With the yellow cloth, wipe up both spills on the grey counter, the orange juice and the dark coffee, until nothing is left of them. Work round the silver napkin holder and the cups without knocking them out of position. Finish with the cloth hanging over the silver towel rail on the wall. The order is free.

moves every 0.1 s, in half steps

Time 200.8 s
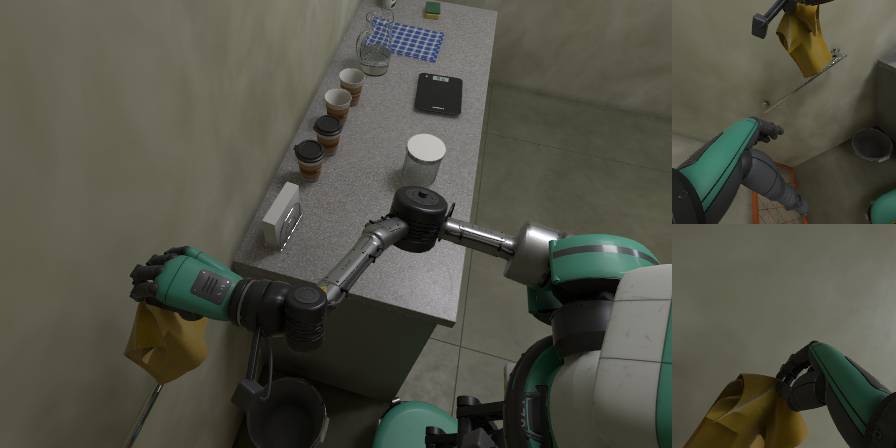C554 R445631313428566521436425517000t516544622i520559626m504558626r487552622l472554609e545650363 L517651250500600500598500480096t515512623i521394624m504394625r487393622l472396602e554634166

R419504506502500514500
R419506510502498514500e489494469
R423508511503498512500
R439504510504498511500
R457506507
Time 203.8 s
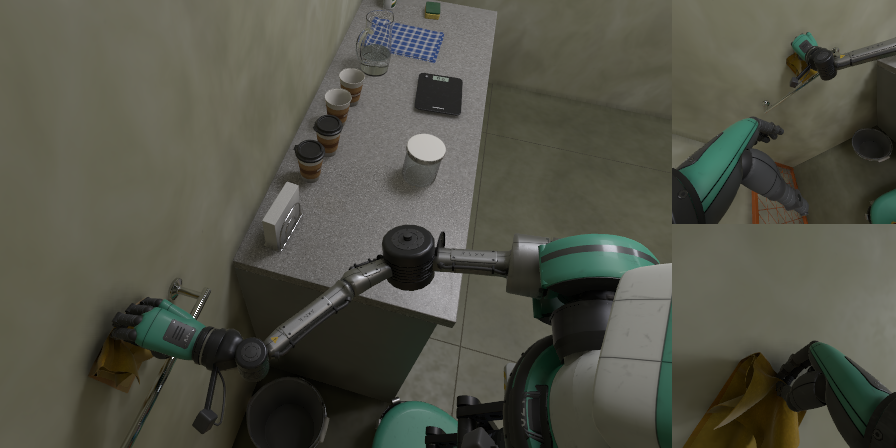C554 R425672315421558521444418516000t516544622i520559626m504558626r487552622l472554609e544667353 L518651250500600500598500480096t515512623i521394624m504394625r487393622l472396602e554634166

R512596497e511538496
R530582491500500503500
R549558485502500507500
R564534479502500507500
R569516480504500508500
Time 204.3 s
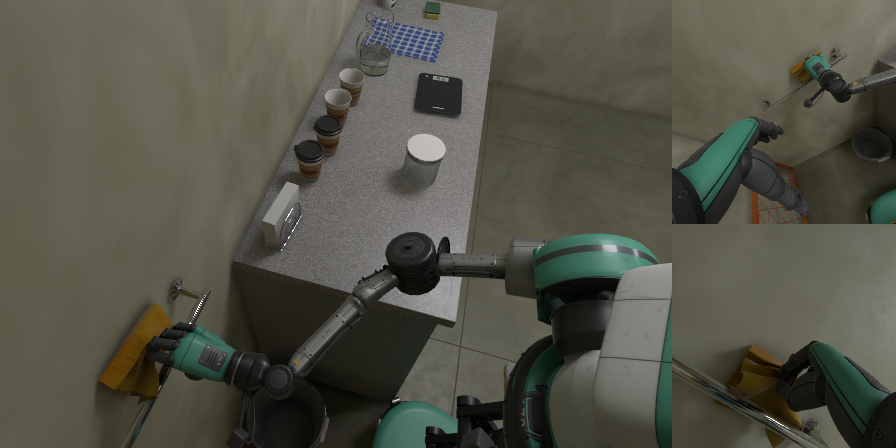C554 R433690312419555522447416515000t516544622i520559626m504558626r487552622l472554609e548677356 L517651250500600500598500480096t515512623i521394624m504394625r487393622l472396602e555634166

R566516480504500511500e519522525
R556526483505500514500e518522516
R537542488505500516500e514526501
R519552495505500516500e510528487
R507558498505500516500e507526478
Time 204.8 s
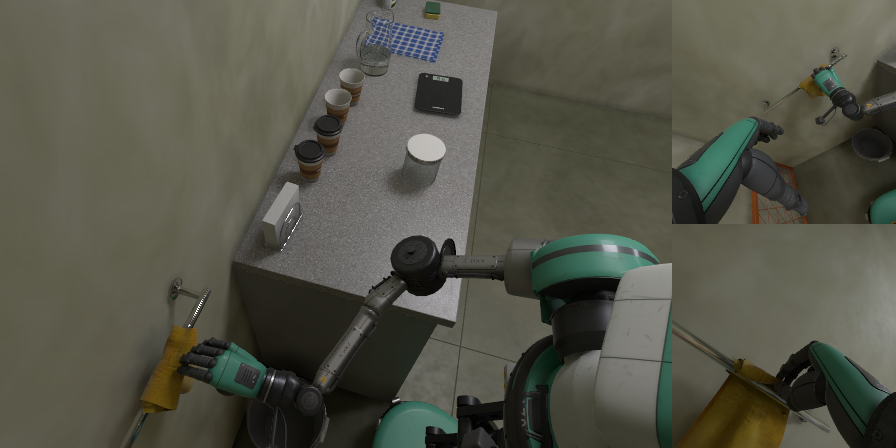C554 R445699309413542525459409511000t516544622i520559626m504558626r487552622l472554609e552683359 L518651250500600500598500480096t515512623i521394624m504394625r487393622l472396602e555634166

R503558500505500516500e504524472
R501558498505500516500
R501556498505500516500
R500542500505500514500
R500530500503498510500
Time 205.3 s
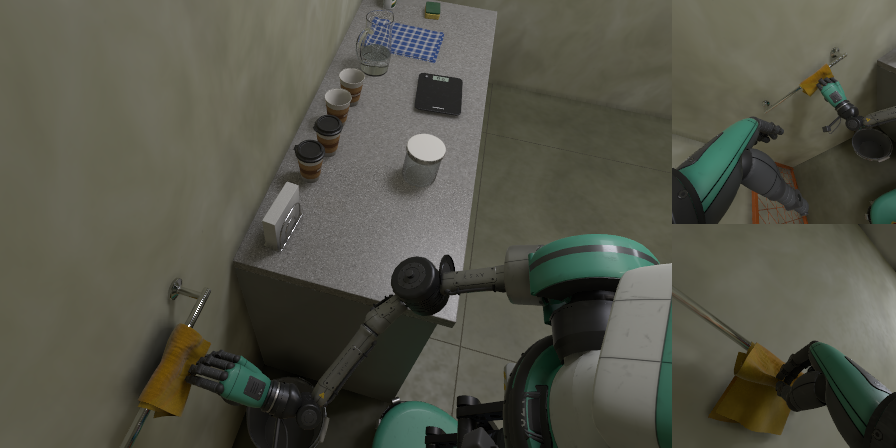C554 R445711309408529526472404508000t516544622i520559626m504558626r487552622l472554609e554689350 L517651250500600500598500480096t515512623i521394624m504394625r487393622l472396602e554634166

R500516500
hold
hold
hold
hold
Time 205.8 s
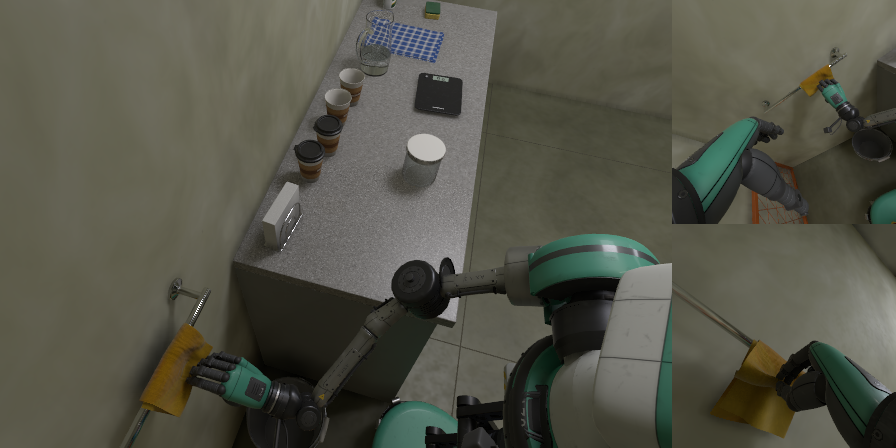C554 R445713309407528525473404508000t516544622i520559626m504558626r487552622l472554609e554690349 L518651250500600500598500480096t515512623i521394624m504394625r487393622l472396602e554634166

hold
hold
hold
hold
hold
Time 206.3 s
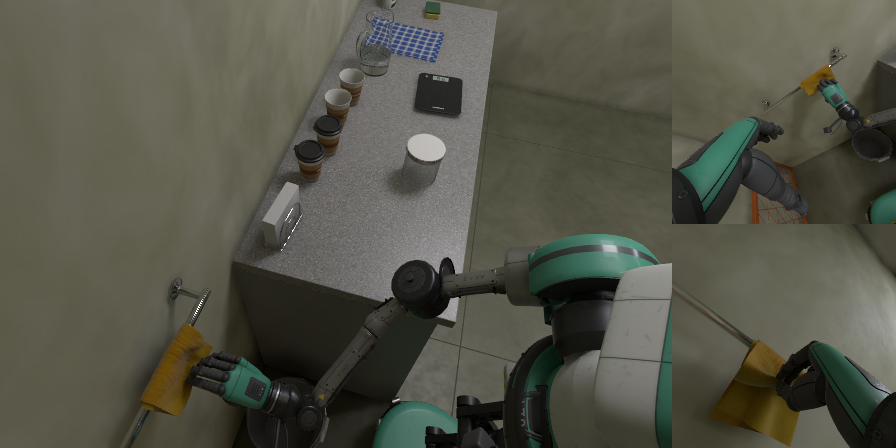C554 R445713309407528526473404508000t516544622i520559626m504558626r487552622l472554609e554690349 L517651250500600500598500480096t515512623i521394624m504394625r487393622l472396602e554634166

hold
hold
hold
hold
hold
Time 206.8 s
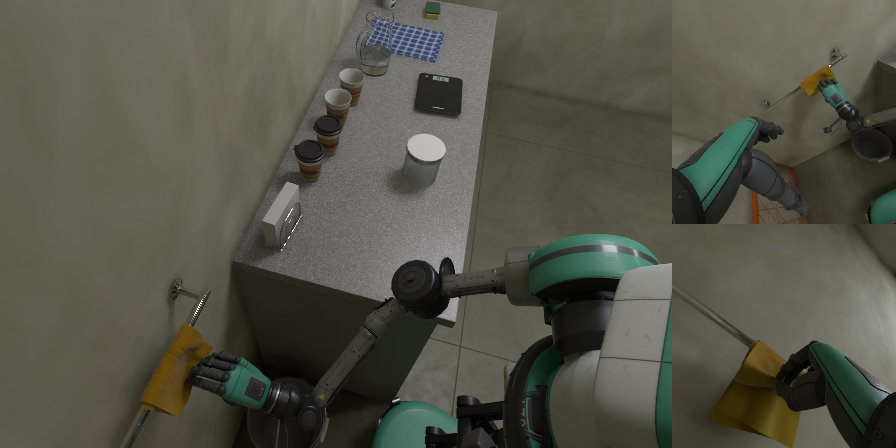C554 R445713309407528526473404508000t516544622i520559626m504558626r487552622l472554609e554690349 L517651250500600500598500480096t515512623i521394624m504394625r487393622l472396602e554634166

hold
hold
hold
hold
hold
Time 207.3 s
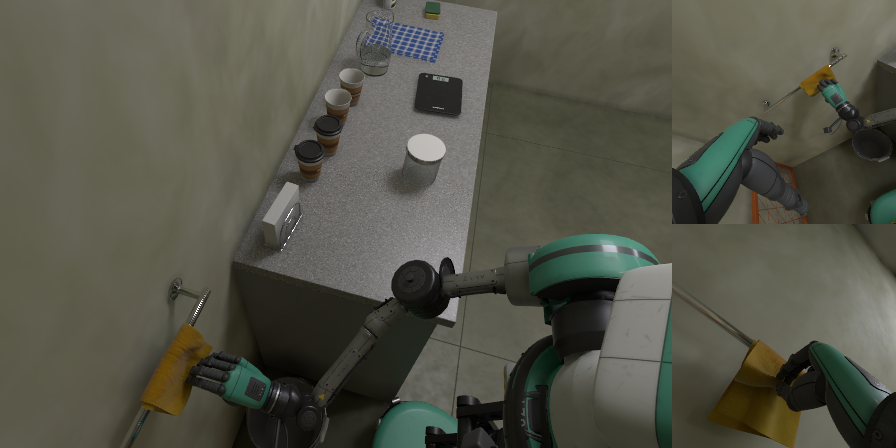C554 R445713309408528526473404508000t516544622i520559626m504558626r487552622l472554609e554690349 L517651250500600500598500480096t515512623i521394624m504394625r487393622l472396602e554634166

hold
hold
hold
hold
hold
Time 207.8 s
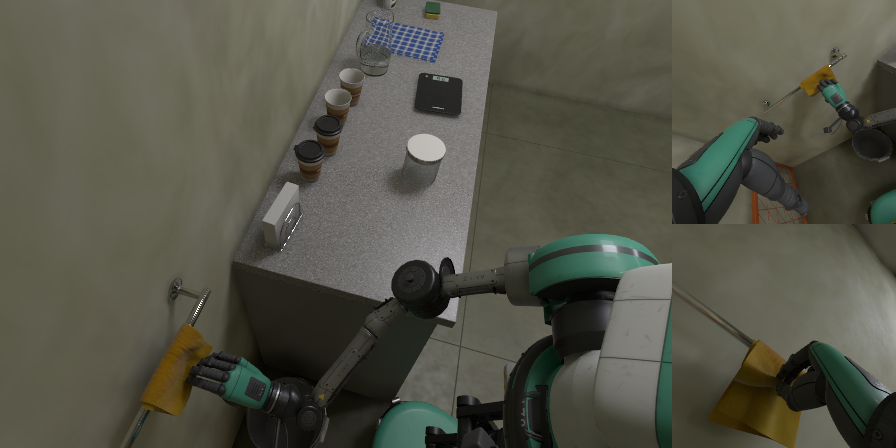C554 R445713309407528526473404508000t516544622i520559626m504558626r487552622l472554609e554690349 L517651250500600500598500480096t515512623i521394624m504394625r487393622l472396602e554634166

hold
hold
hold
hold
hold
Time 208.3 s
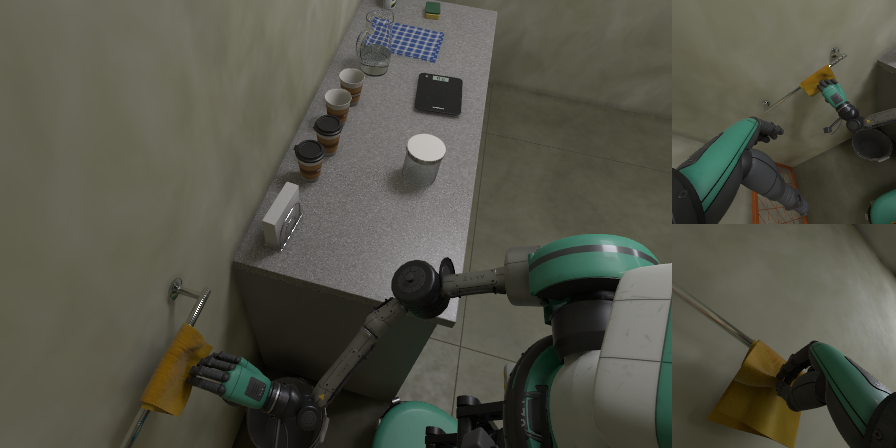C554 R445713309407528526473404508000t516544622i520559626m504558626r487552622l472554609e554690349 L517651250500600500598500480096t515512623i521394624m504394625r487393622l472396602e554634166

hold
hold
hold
hold
hold
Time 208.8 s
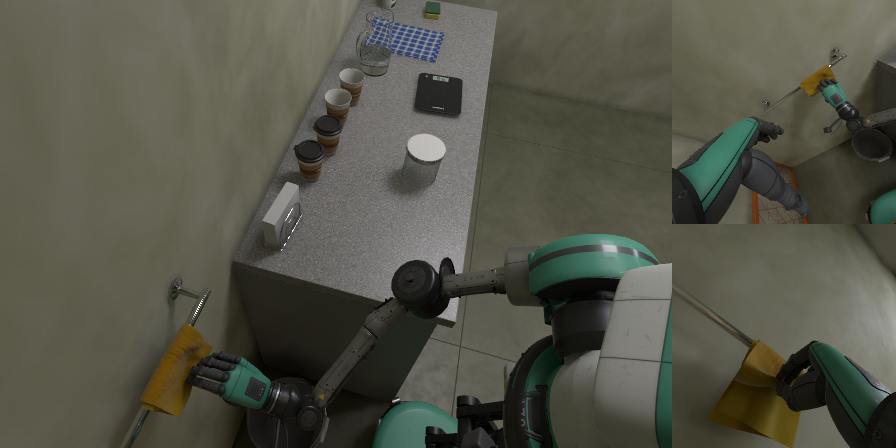C554 R445713309407528526473404508000t516544622i520559626m504558626r487552622l472554609e554690349 L517651250500600500598500480096t515512623i521394624m504394625r487393622l472396602e554634166

hold
hold
hold
R499492502500502500500
R500488503
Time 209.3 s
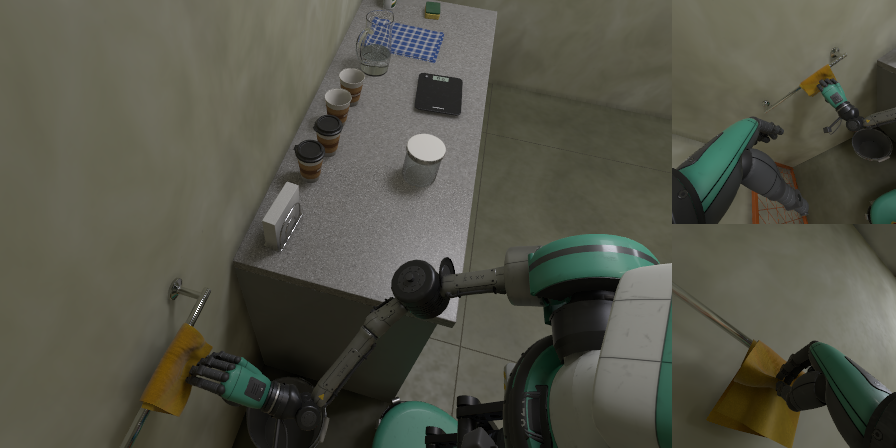C554 R445712309408528526473404508000t516544622i520559626m504558626r487552622l472554609e554690349 L517651250500600500598500480096t515512623i521394624m504394625r487393622l472396602e554634166

R500488503
hold
R500498500500500503500
hold
hold
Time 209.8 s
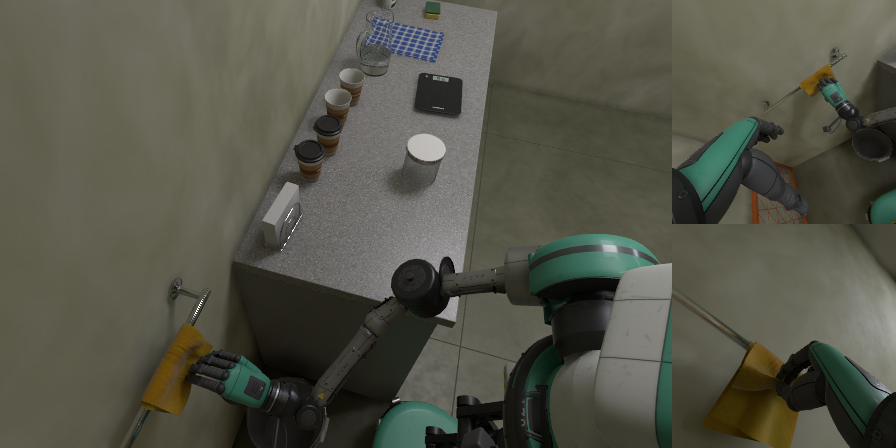C554 R445711309407527526474404508000t516544622i520559626m504558626r487552622l472554609e554690349 L517651250500600500598500480096t515512623i521394624m504394625r487393622l472396602e554634166

hold
hold
hold
hold
hold
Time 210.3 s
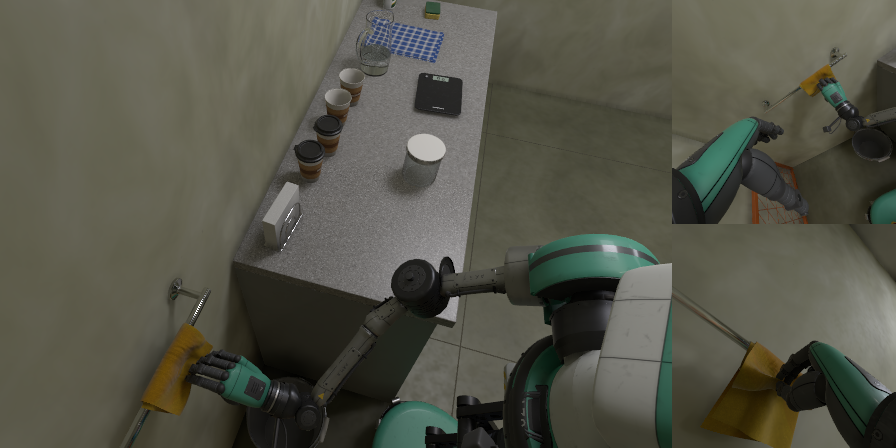C554 R445711309407527526474404508000t516544622i520559626m504558626r487552622l472554609e554690349 L517651250500600500598500480096t515512623i521394624m504394625r487393622l472396602e554634166

hold
hold
hold
hold
Rt502512495i500487496m500494497
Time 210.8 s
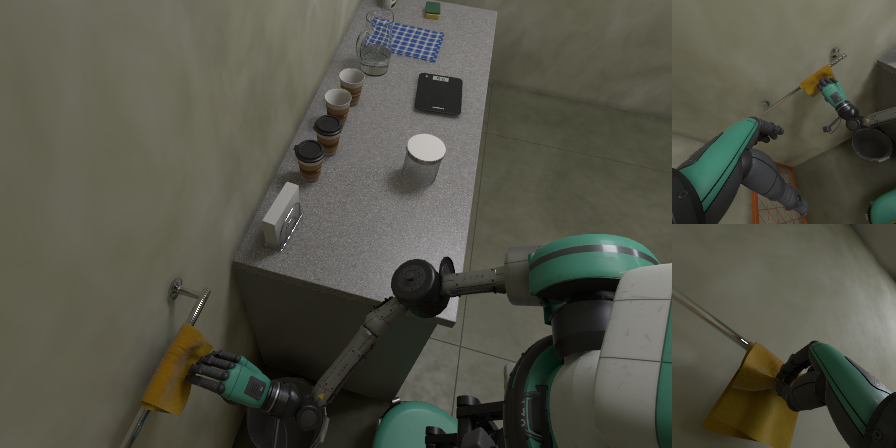C554 R445711309407527526474404508000t516544622i520559626m504558626r487552622l472554609e554690349 L517651250500600500598500480096t515512623i521394624m504394625r487393622l472396602e554634166

R503500500t501500499i501497498m500503499r500509501l498509502
R503502500t500479503i501514500m500517500r500520501l498520502
R503502500t499467503i500525500m500520500r500530500l500527500
R504502498t499468502i500525500m500522500l501522499
R507502498r500515499l501514498
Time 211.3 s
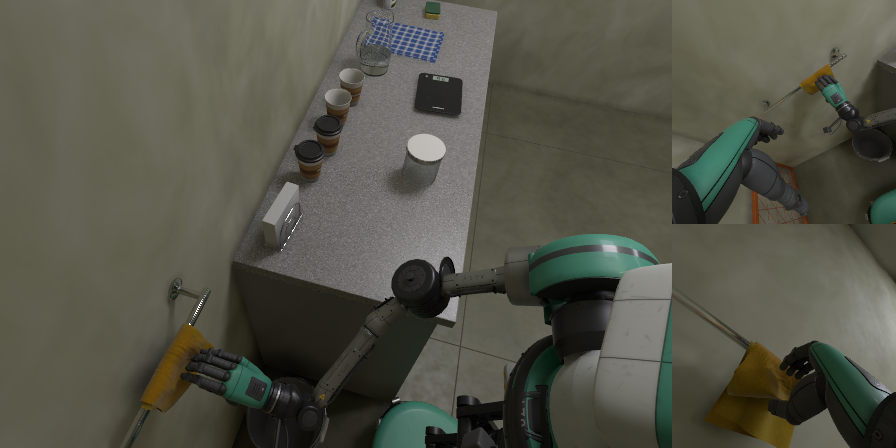C554 R446711309407527526474404508052t515513625i521582625m504580625r487581622l472582610e554690349 L517651250500600500598500480096t515512623i521394624m504394625r487393622l472396602e554634166

R508504499l501507499
R510506497t500498500i500501500
R512508497
R515508497
R525502497500500497500
